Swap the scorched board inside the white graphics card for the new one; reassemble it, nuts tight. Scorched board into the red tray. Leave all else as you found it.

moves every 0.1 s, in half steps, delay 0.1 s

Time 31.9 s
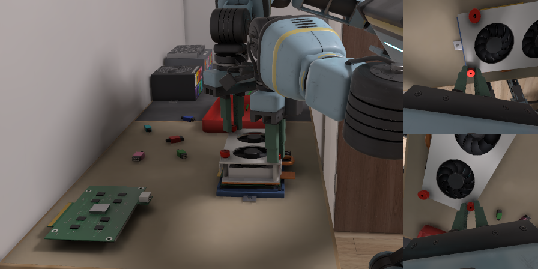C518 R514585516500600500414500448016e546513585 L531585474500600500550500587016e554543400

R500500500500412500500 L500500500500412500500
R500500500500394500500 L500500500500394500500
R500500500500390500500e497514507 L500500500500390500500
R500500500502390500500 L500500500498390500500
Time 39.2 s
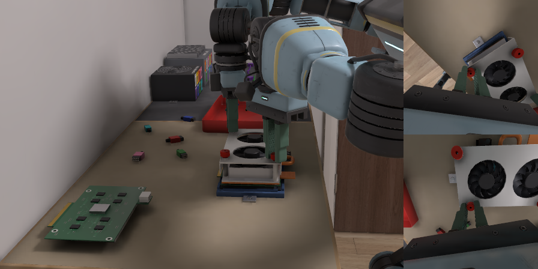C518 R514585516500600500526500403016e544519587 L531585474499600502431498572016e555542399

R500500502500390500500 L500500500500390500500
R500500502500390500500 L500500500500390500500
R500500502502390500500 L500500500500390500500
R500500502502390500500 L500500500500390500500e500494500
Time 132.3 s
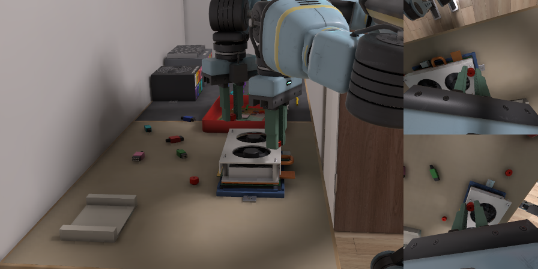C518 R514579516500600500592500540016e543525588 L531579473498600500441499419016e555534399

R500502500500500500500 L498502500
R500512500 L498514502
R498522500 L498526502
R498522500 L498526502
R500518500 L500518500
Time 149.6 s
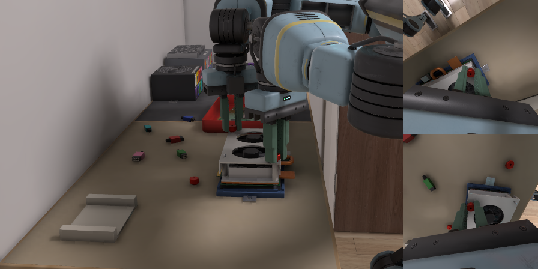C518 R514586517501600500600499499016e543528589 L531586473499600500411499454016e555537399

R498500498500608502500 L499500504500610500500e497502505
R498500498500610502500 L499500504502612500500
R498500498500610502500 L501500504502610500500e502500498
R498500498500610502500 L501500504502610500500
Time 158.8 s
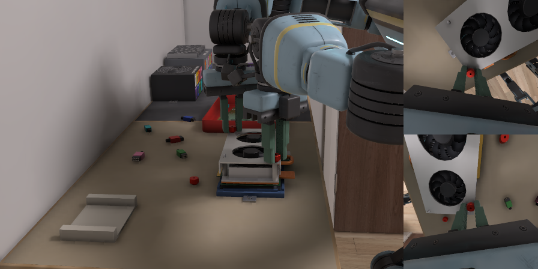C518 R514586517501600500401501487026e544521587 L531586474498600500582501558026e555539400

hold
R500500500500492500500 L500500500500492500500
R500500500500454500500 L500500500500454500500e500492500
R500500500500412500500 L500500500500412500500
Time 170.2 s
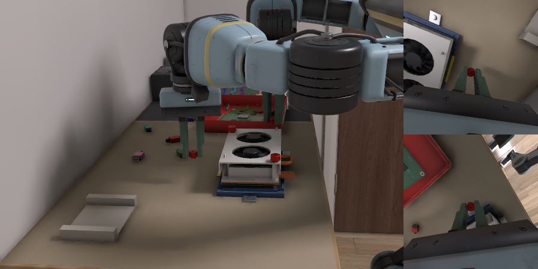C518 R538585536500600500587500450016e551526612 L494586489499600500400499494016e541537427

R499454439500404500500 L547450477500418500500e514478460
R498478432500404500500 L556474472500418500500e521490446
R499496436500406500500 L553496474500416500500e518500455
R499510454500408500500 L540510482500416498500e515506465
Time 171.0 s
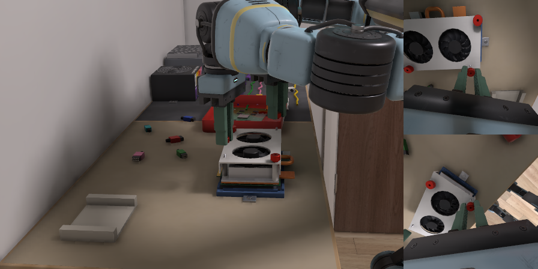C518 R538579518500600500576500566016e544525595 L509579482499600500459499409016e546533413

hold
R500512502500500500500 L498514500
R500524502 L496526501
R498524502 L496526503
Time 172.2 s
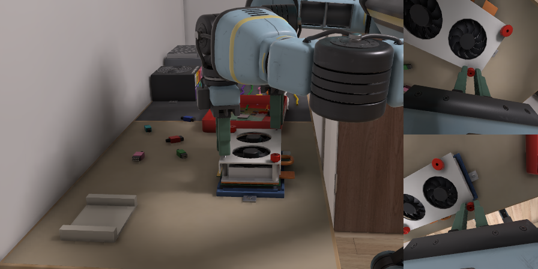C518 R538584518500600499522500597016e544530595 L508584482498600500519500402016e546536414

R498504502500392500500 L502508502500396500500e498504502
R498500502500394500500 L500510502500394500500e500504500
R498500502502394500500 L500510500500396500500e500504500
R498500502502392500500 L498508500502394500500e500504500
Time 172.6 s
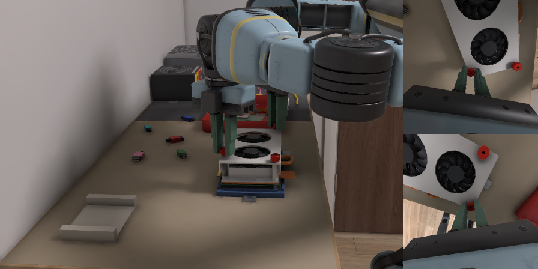C518 R538585518500600499437500578016e544532595 L508585482498600499588501452016e546536414

R498502502502400500500 L498502500502402500500e500502500
R498502502500436500500 L498502500500436500500
hold
R498500500500496500500
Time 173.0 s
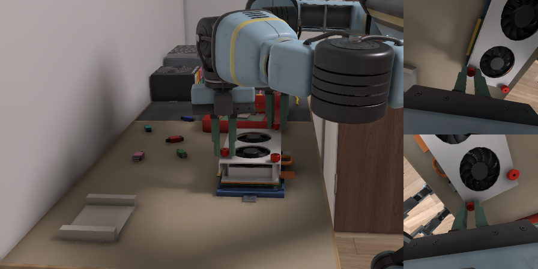C518 R538585518500600499408500540016e544532596 L508585482499600500600501497016e546537413

hold
R498500500500508500500 L498502500500506502500
R498500500500546500500 L498502500500546502500
R498500500500588500500 L498502500500588500500
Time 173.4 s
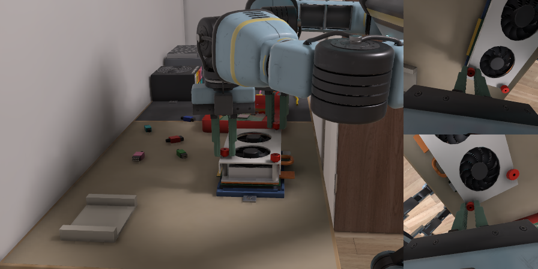C518 R538585518500600499415501553016e544532596 L508585482498600500598502483016e546537413

R498500500500608500500e500490500 L496502501500606500500e500498500
R498500500500612500500 L498502500500612500500
R498500500500612500500 L498502500500612500500
R498500500500612500500 L498502500500612500500e500498500
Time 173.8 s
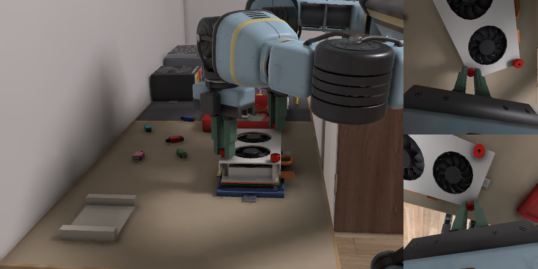C518 R538585518501600500480500598016e544531595 L508585482498600500555501416016e546537413

R498500502500612502500 L498502500500612500500
R498500502500612502500e502486500 L498502500500612500500
R498500502500612500500 L498502500500612500500
R498500502500612500500 L498502500500610500500
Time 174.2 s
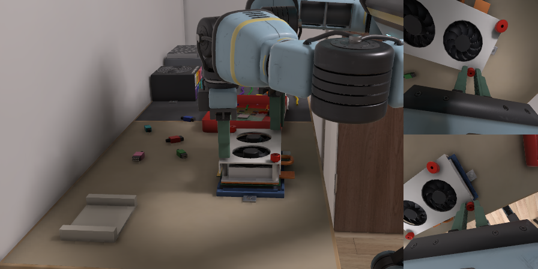C518 R538585518500600500560500580016e544529595 L508585482498600500474500404016e546536413

R498502502500612500500 L498502500498610500500
R498502502500612500500e500488500 L498502500498610500500e500498498
R499500504500612500500 L498502500500610500500
R499500504500612500500 L498502500500610500500
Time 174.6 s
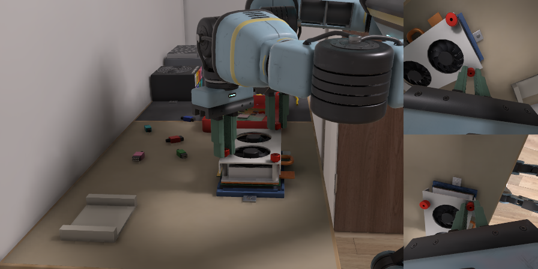C518 R538585518500600499600500509016e544528595 L508585482499600500411499455016e546537413

R499500504500610500500 L498502500500610500500e500496500
R499500504502610500500 L498502500500610500500
R501500504502612500500 L498502500500610500500
R501500504500612500500e502484500 L498502500500610500500e500498500
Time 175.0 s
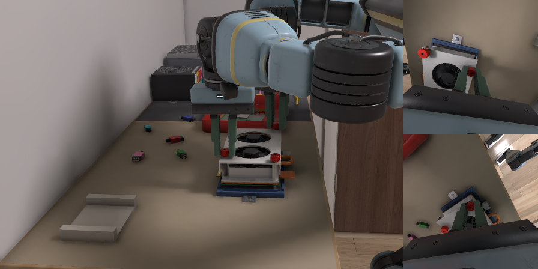C518 R538585518500600499581499441016e544527595 L508585482499600500403499526016e546537413

R501500504500612500500 L498502500500610502500
R501500504502612500500 L498502500500610502500
R500500502502612500500 L498502500500610500500e500500500
R500500502500614500500 L498502500500612500500
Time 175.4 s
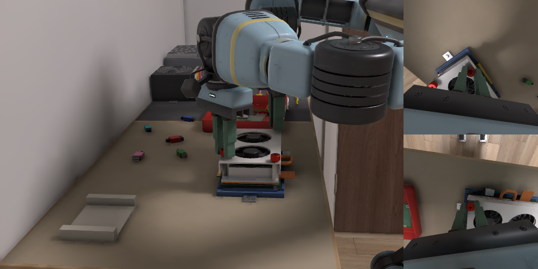C518 R538585518500600500500500400016e545524595 L509585482499600500464500593016e546537413

R500500502500612500500e502486502 L498502500500612502500
R500502502500610500500 L498502500500610502500
R500500502500610500500e504480497 L498502500500608500500
R500500502500602500500 L498502500500602500500e500500498
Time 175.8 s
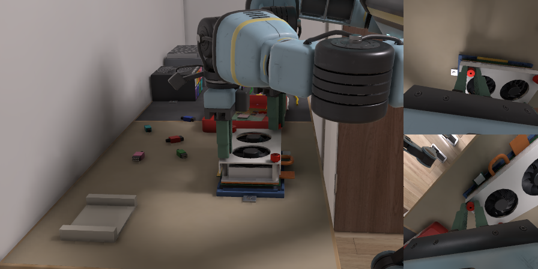C518 R538585518500600500432500427016e545521595 L509585482499600500536501593016e546536413

R500500502500562500500 L498502500500564500500
R500500500500522500500
R500500500500504500500 L498502500500504500500
hold
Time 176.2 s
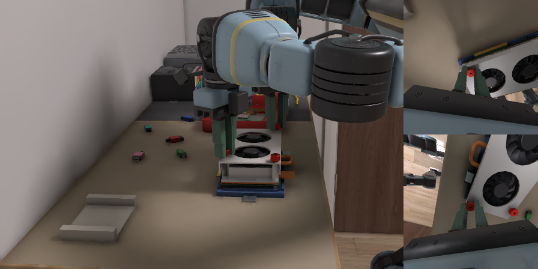C518 R538585518500600500409500458016e546519595 L509585482499600500569501573016e546536413

hold
R500500500500500500510 L498502500500498500510
hold
hold
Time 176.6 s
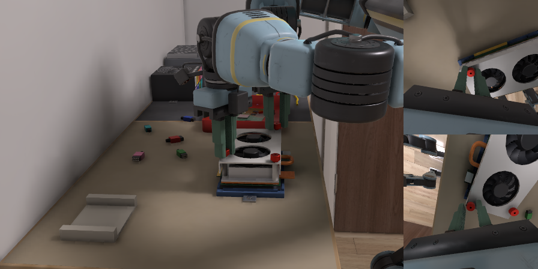C518 R538585518500600500409500458026e546519594 L509585482499600500569501572016e546536413

hold
hold
hold
R500500500500492500500 L502498500500492500500
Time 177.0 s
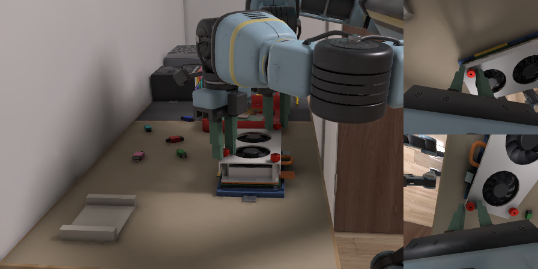C518 R538585518500600500409500458026e545519594 L508586482499600500569501573026e546536413

R500500500500452500500 L500498500500452500500
R500500500500412500500 L500500500500412500500
R500502500500394500500 L500500500500394500500e500498500
R500502500500392500500 L500500500500392500500
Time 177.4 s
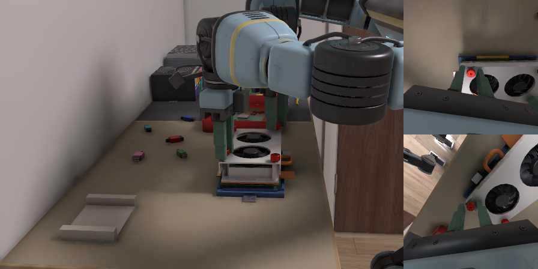C518 R538585518500600500437500423026e545521595 L508586482499600500530501595026e546537413

R500500502500390500500 L500500500500390500500
R500500500500390500500e498508500 L500500500500388500500e500498500
R500500500500390500500 L500500500500390500500
R500500500500390500500 L500500500500390500500
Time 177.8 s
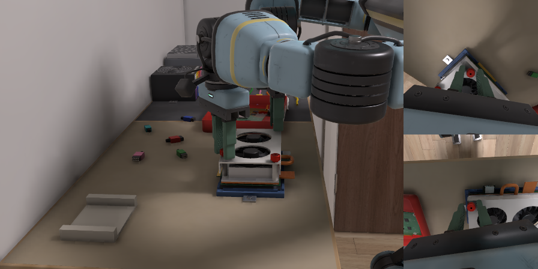C518 R538585518500600500515500401026e545524595 L508585482499600500449499586026e546537413

R500500500502390500500 L500500500500390500500
R500500500502390500500 L500500500500392500500e500496500
R500500500500390500500 L500500500500392500500
R500500500500390498500e500502500 L500498500500390500500
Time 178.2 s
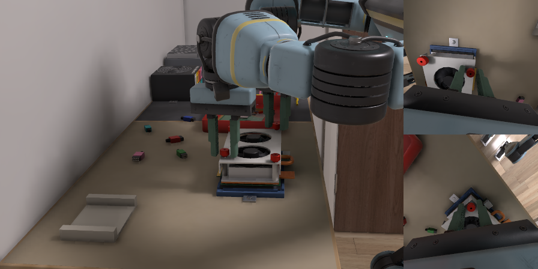C518 R538585518500600500589500454026e544527595 L508585482498600500401498510026e546537413

R500500500500392498500 L500500502500390500500
R500500500500390500500 L500502500500388500500
R500502500500390500500 L500502500500390500500
R500500500500390500500 L500498500500390500500e500496498
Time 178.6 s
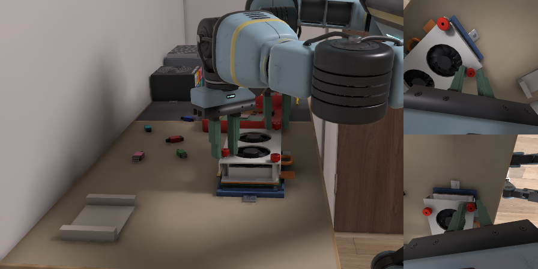C518 R538585518500600500597500525026e544528595 L508585482498600500420498440026e546537413

R500500500500390500500e500504498 L500500500500392500500
R500498500500390500500 L500500500500392500500
R500498500500390500500 L498498500500390500500
R500502500502392500500 L500504500500390500500
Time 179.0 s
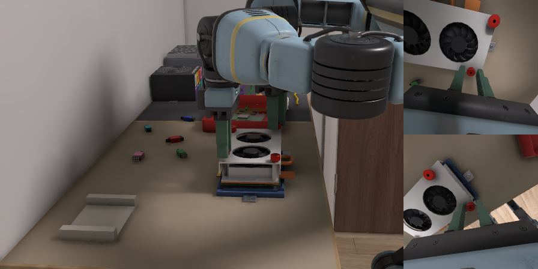C518 R538585518500600500537500593026e544530596 L508585482499600499500499400026e546536414

R500500500500390500500 L500498500500390500500
R500500500500390498500 L502500500502390500500
R500500500500390500500 L500500500500390502500e498498500
R500500500500390500500e500498498 L498500500500390500500
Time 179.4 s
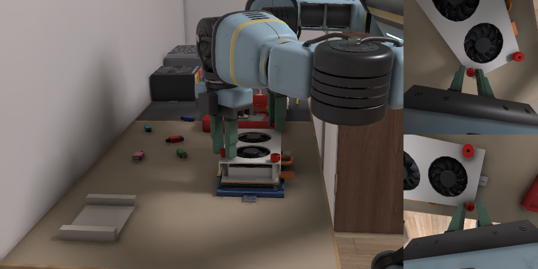C518 R538585518500600499465501594026e544531596 L508585482499600500567501426026e546537414

R500500500502390500500 L500498500500390500500
R498498500500398500500 L500498500500398502500
R500502500500438500500 L502504500500438500500
R500500500500478500500 L500500500500478500500
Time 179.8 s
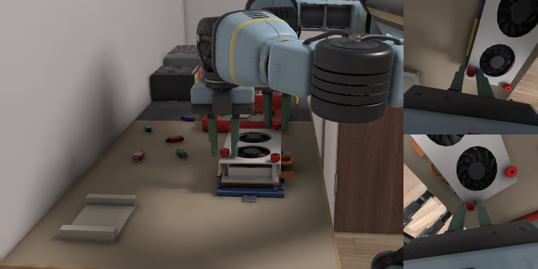C518 R538585518500600499409500541026e544532596 L508585482498600500600502496026e546537413

hold
R500500500500500500483 L500500500500500500483
hold
hold
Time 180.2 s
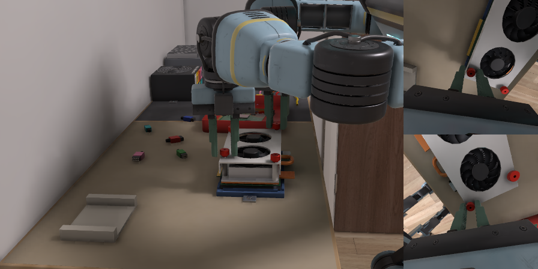C518 R538585518500600499408501539016e544532596 L508585482499600499600501498017e546537413

hold
R500500500500508500500 L498500500500508500500
R500500500500548500500 L498500500500546500500
R500500500500588500500 L498500500500588500500
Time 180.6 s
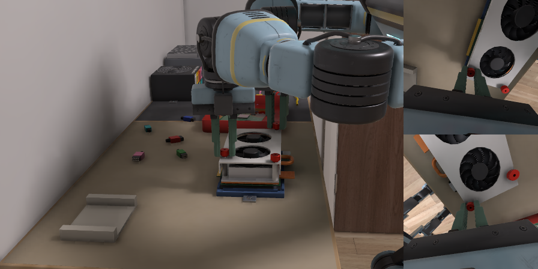C518 R538585518500600499415501553016e544532596 L508585482499600499599501483016e546537414

R498500500500606500500 L498500500500608500500e500496498
R498500500500610500500e500488498 L498500500500612500500
R498500502500610500500 L498500500500610500500
R498500502500610500500 L498500500500610500500
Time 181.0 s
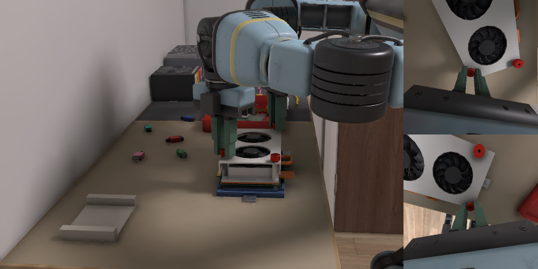C518 R538585518500600499481501598016e544531595 L508585482498600500554501416016e546537413

R498500502500610500500 L498500500500610500500e500498500
R498500502500610500500 L498500500500610500500
R498500502500610500500 L498500500500610500500
R498500502500610500500e502488500 L498500500500610500500e500496500
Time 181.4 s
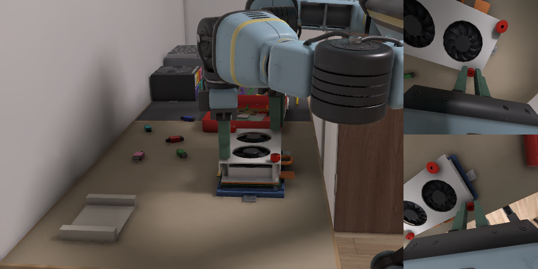C518 R538585518500600499551500586016e544530595 L508585482498600500484500401016e546537413

R498500502500610500500 L498500500500610500500
R498500502500610500500 L498500500500610500500
R498500502500610500500 L498500500500610500500e500498500
R498500502502612500500 L498500500500612500500
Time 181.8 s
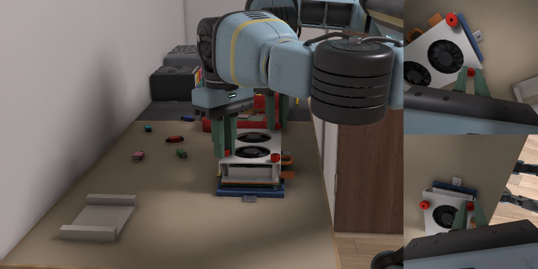C518 R538585518501600499600500509016e544528595 L508585482499600500411499454016e546537413

R501500504502612500500e502484498 L498500500500610500500
R501500504500610500500 L498500500500610500500
R500500502500608500500 L498500500500610500500
R500500502502610500500 L498500500500610500500e500498498
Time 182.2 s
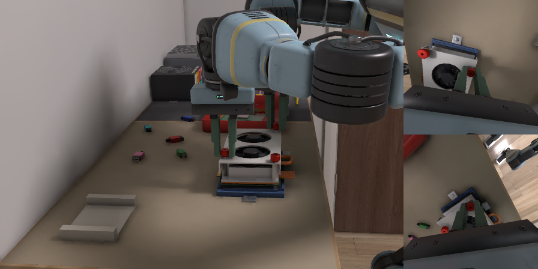C518 R538585518500600499574499432016e544526595 L508585482499600500407499536016e546537413

R500500502502610500500e502484498 L498500500500610500500
R500500502500610500500 L498500500500610500500
R500500502500610500500 L498500500500610500500
R500500502500610500500 L498500500500610502500e500498500
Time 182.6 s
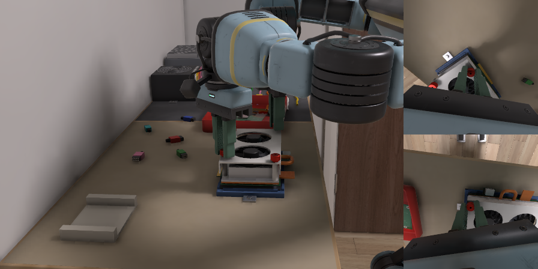C518 R538585518500600499499499400016e545523595 L508585482499600500464500593016e546537413

R500500502500612500500 L498500500500610502500
R500500502500610500500 L498500500500608500500
R500500502500610500500 L498500500500610500500e500498500
R500500502500602500500 L498500500500604500500
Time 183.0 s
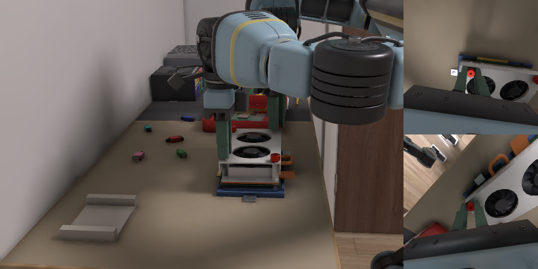C518 R538585518500600499432500427016e545522595 L508585482499600500535501593016e546537413

R500500502500562500500e502488500 L498500500500564500500
R500500500500522500500
hold
L498500500500500500500
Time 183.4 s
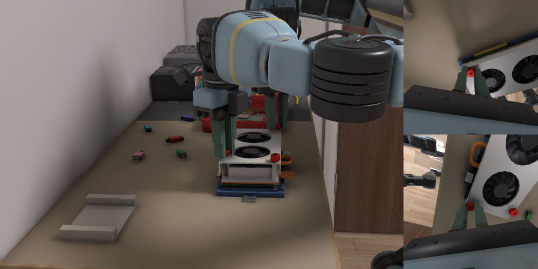C518 R538585518500600500409500458016e545520595 L508585482499600500569501573016e546536413

hold
hold
R500500502500500500510 L498500500500498502510
hold
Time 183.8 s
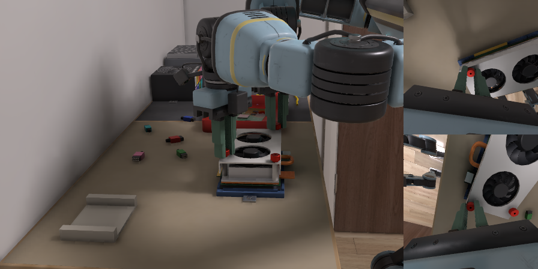C518 R538585518500600500409500458018e545520595 L508585482499600500569501572016e546536413

hold
hold
R500500498500492500500 L500500500500492500500
R500500498500452500500 L500500500500454500500
